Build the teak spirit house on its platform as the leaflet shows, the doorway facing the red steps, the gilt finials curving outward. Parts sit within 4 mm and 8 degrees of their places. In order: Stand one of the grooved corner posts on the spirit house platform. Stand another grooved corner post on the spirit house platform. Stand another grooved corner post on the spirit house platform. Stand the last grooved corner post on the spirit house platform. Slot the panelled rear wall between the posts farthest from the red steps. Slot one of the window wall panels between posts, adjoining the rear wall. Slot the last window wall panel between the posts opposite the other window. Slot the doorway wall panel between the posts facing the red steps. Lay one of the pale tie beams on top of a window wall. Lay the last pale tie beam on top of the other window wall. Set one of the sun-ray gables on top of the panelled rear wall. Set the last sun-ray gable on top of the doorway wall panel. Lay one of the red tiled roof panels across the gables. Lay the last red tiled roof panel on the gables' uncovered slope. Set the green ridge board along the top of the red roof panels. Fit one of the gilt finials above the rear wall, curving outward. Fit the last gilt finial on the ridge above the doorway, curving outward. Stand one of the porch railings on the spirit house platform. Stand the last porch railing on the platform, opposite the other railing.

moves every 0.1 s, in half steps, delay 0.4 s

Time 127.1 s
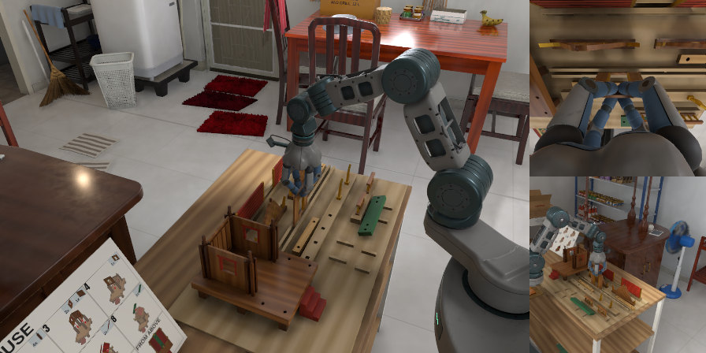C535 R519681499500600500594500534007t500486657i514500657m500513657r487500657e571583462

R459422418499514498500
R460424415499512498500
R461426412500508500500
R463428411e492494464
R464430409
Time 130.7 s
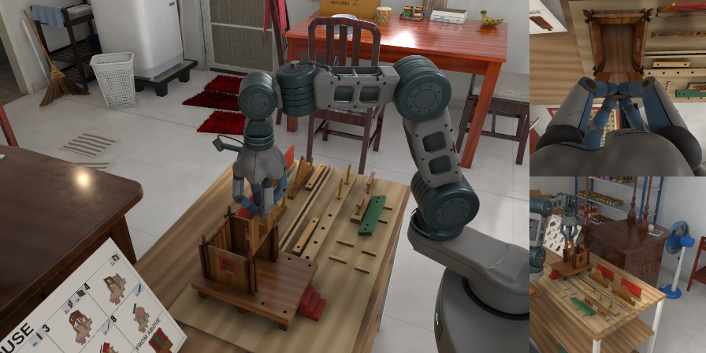C535 R492645431500600500595500532007t500487657i514500657m500513657r487500657e564577431

R501572502i481499489m498478487r523499486
R500572500i481499489m498478487r523499486
R500564500i481499489m498478487r523499486
R500548500i481499489m498478487r523499486
R501532502i481499489m498478487r523499486
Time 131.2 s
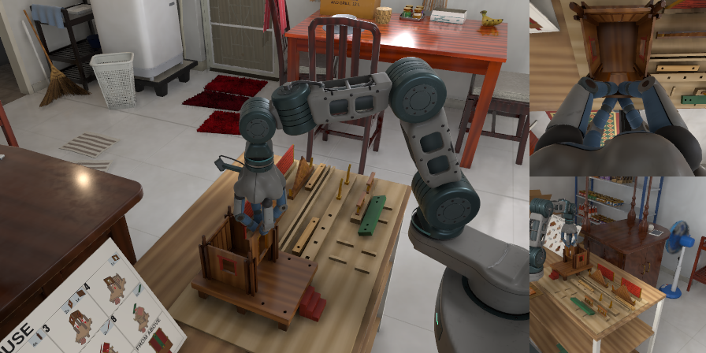C535 R492659432500600500595500532007t500487657i514500657m500513657r487500657e563578432

R501516502i481499489m498478487r523499486
Ri481499489m497478487r523499486
Rt499514493i481499489m497478487r523499486
Rt499514493i481499489m497478487r523499486
Rt499511495i485499492m498483491r518499490
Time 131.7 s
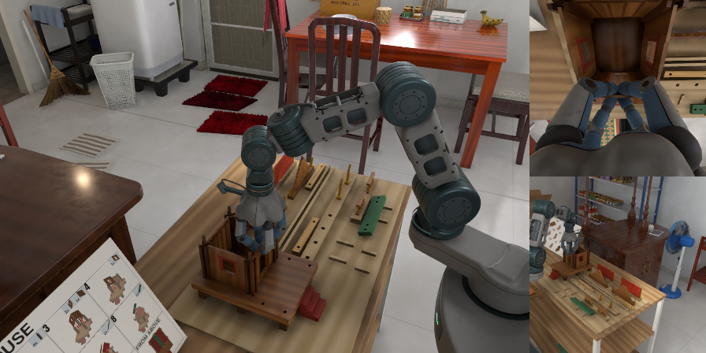C535 R492673432500600500595500532007t500487657i514500657m500513657r487500657e559580432

Rt500504498i495500498m499494497r506500497
Rt500499500i501500500m500501500r499500500
Rt500497500i503500500m500503500r497500500
Rt500495500i505500500m500505500r495500500
Rt500488499i512500499m500512499r488500499
Rt500488499i513500499m500513499r487500499
Rt500493500i506500500m500508500r492500500
Rt500499501i501500501r498500501
Rm500499501
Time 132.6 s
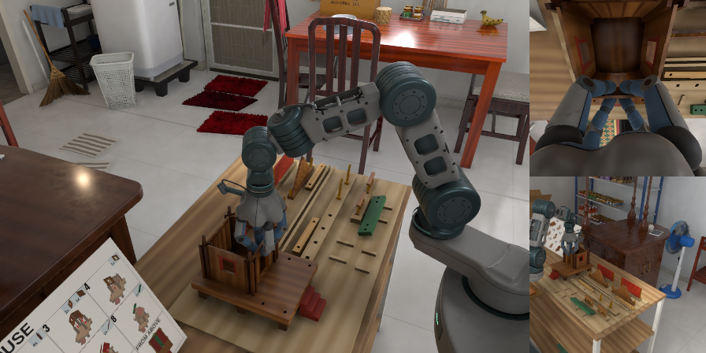C535 R492673432500600500595500532016t500482657i519500657m500517657r483500658e559580432

R500496500r501500500
R500482500m500499500
R500466500500498500500
R505452506500486500500
R509444515500470500500
R518448529500452500500
